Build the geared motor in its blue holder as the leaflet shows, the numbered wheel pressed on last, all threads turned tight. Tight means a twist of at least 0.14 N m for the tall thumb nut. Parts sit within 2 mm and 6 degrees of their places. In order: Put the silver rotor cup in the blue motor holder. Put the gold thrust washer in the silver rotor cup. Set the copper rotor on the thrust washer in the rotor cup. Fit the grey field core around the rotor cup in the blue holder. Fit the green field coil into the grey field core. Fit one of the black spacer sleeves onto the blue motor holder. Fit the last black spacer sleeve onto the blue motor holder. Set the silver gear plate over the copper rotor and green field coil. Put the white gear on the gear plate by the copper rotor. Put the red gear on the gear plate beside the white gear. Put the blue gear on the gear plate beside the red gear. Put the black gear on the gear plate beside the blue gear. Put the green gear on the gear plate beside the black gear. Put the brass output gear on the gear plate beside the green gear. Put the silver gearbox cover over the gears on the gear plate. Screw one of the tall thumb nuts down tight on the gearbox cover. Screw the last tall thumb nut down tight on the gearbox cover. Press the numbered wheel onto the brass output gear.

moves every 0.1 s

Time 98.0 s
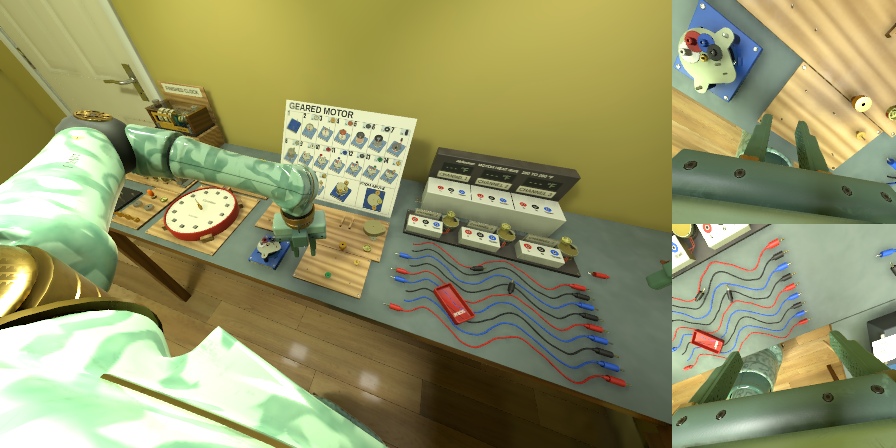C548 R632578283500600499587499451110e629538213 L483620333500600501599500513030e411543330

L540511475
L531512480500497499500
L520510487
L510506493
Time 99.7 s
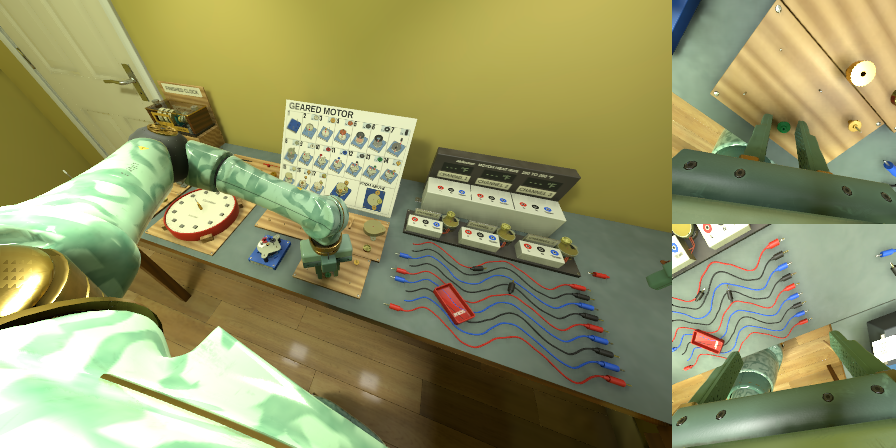C548 R632578283500600499587500451110e629538213 L495631325500600500598499518030e428550335

hold
L500500500500500500495
hold
L500499500500500500495
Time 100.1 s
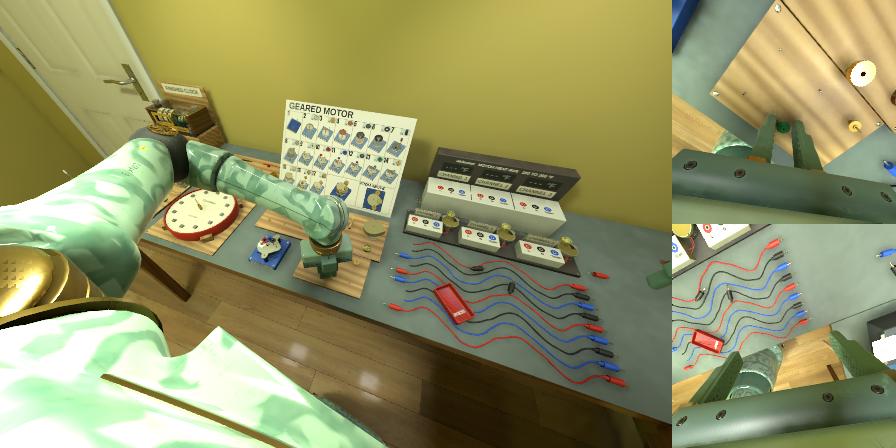C548 R632578283500600499587500451110e629538213 L495631325500600500598500518016e428550335

hold
L500499499500500500495
hold
hold
hold
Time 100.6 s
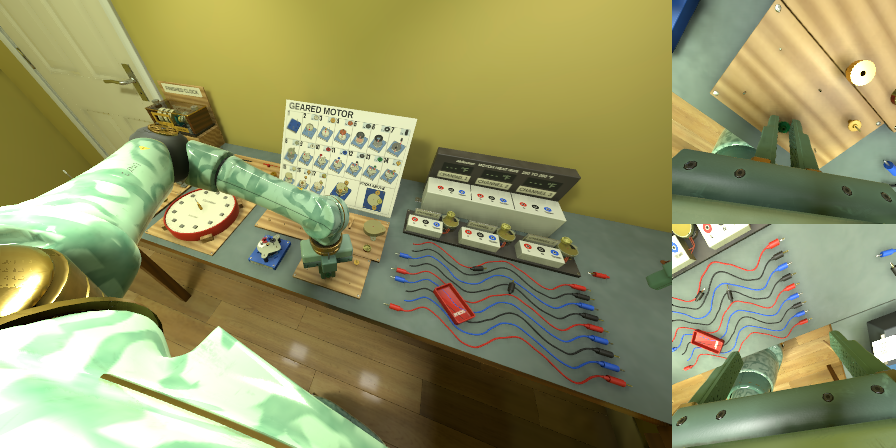C548 R632578283500600499587500451110e629538213 L495631325500600500598500518015e428550335

L500495500500500500492
L499489500500500500492
L495479502500500500493
L488472506
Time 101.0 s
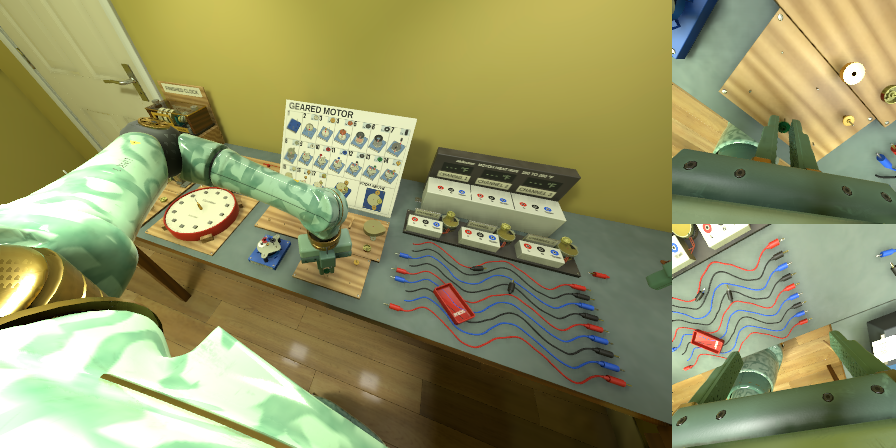C548 R632578283500600499587500451110e629538213 L494625326501600500598499518015e426548335

L476472512500499500500
L465479518
L458488522
L456494523500499501500
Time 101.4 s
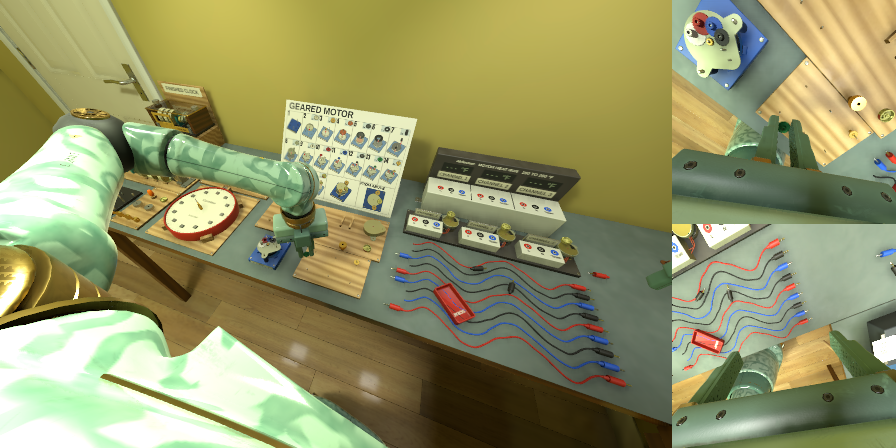C548 R632578283500600499587500451110e629538213 L479618334501600500598499519015e411543330

L455498523500498501500
L456499523
L460500520500499500500
L466501517
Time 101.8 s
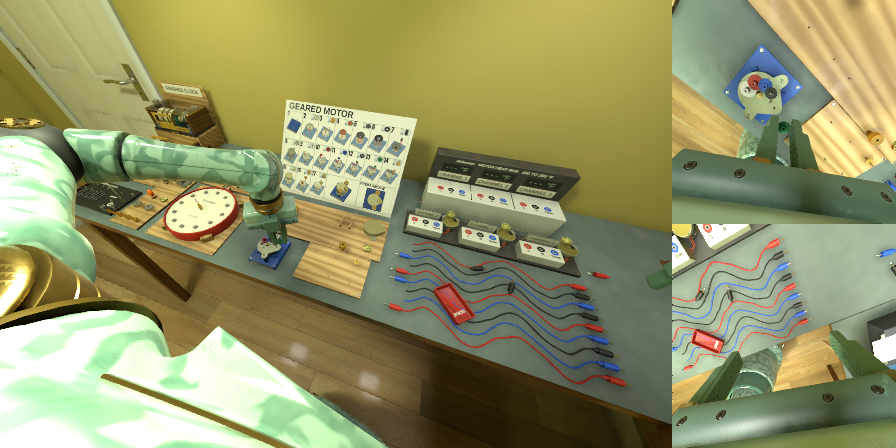C548 R632578283500600499587500451110e629538213 L462617343501600500598499521015e397542321

L478504512
L489507506
L496505502
hold
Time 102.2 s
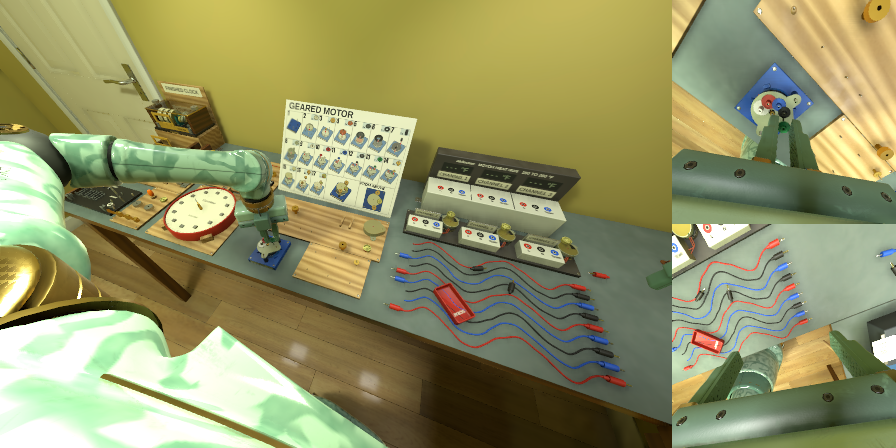C548 R632578283500600499587500451110e629538213 L457620345500600500598500521015e393542318

hold
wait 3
L501500499
hold
hold
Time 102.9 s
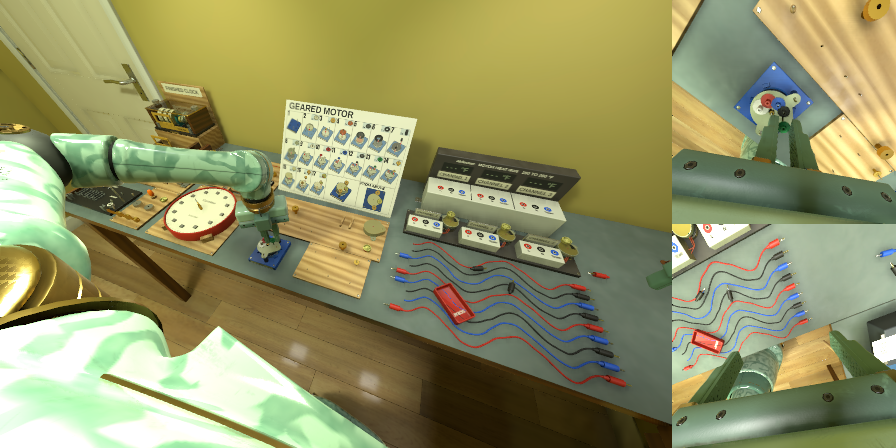C548 R632578283500600499587500451110e629538213 L457620345500600500598500521015e394542318

hold
L499500500500499500500
hold
L499501500
L499503500
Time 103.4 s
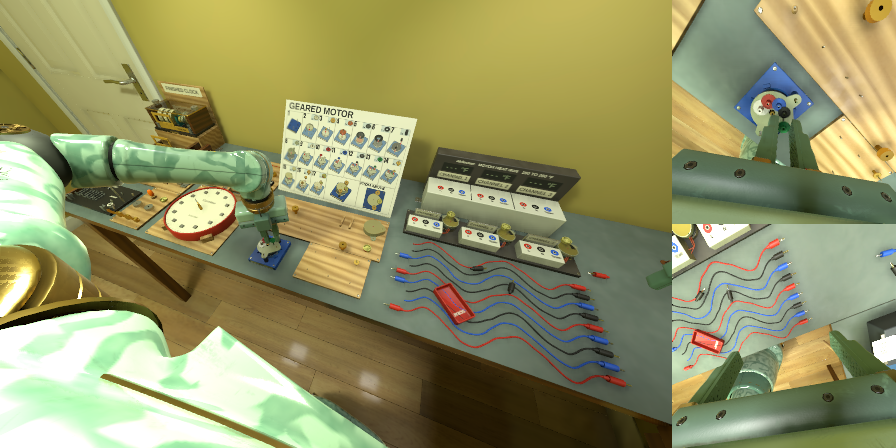C548 R632578283500600499587500451110e629538213 L457620345500600500598500522015e394542318

L500505500
L500505500
L500505500
L499505500
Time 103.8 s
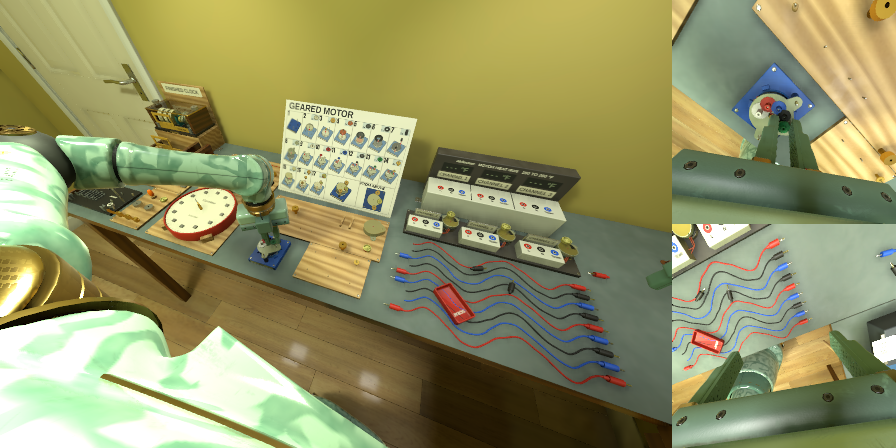C548 R632578283500600499587500451110e629538213 L457622345500600500598500522015e394543318

L500504499
hold
hold
hold
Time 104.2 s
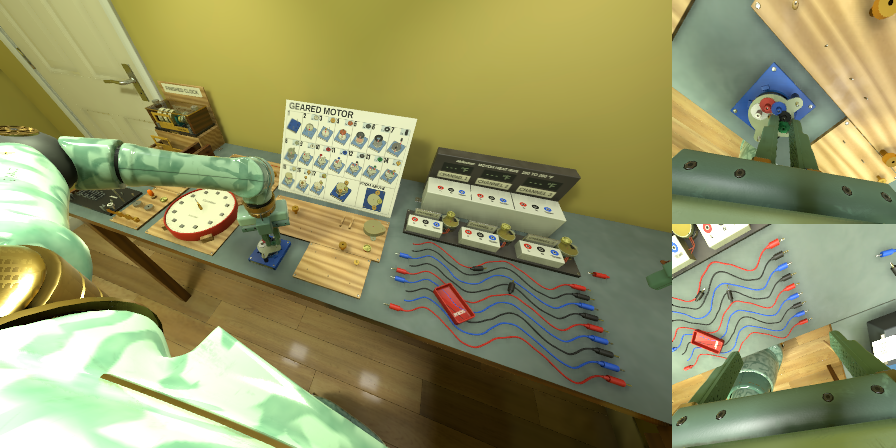C548 R632578283500600499587500451110e629538213 L457623345500600500598500522015e394543318

hold
L499500500500500500510
L499500500500500500506
hold
hold
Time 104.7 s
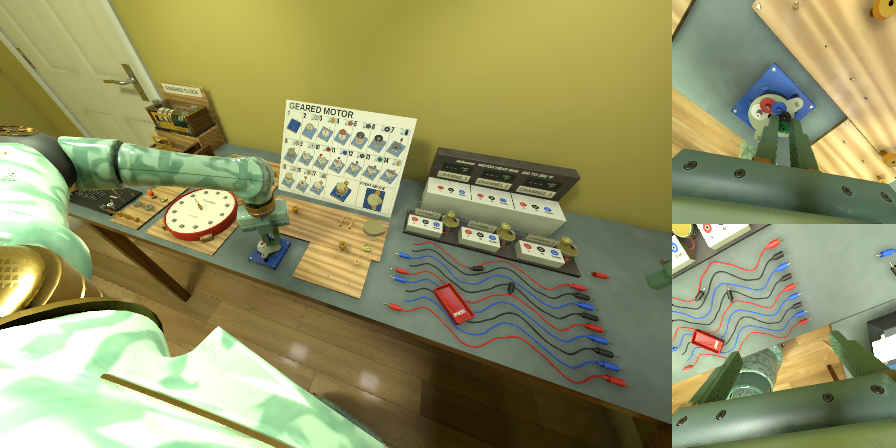C548 R632578283500600499587500451110e629538213 L457623345500600500598500522015e394543318

hold
hold
hold
hold
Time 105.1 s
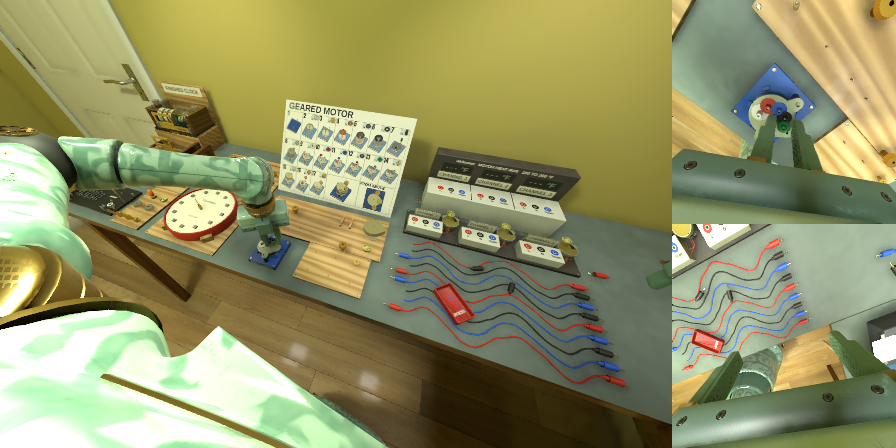C548 R632578283500600499587500451110e629538213 L457623345500600500598500522021e394543318

L501496499
L501490499
L511488498500504500500
L528491495500511500500e520496517
